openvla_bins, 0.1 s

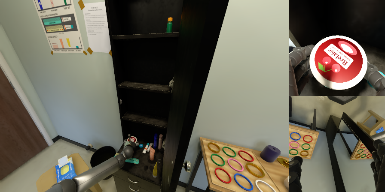R 298 150 128, -24 71 66, -97 -11 -23, 126, tips 0 -75 145, 23 74 147, 0 74 147, -23 74 147. L -116 430 898, -1 18 98, 100 -2 1, 79, tips 0 51 145, 23 -46 146, 0 -46 147, -23 -44 146. Base. Head 17 25. Camera 815, 0 -90 -43

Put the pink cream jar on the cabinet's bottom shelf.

128 128 128 128 128 128 255 128 128 128 128 128 128 128 128 128 128 128 128 128 127 113 128 128 128 130 128 128 128 128 128 128 128 128 128 128 128 128 128 128 128 128 128
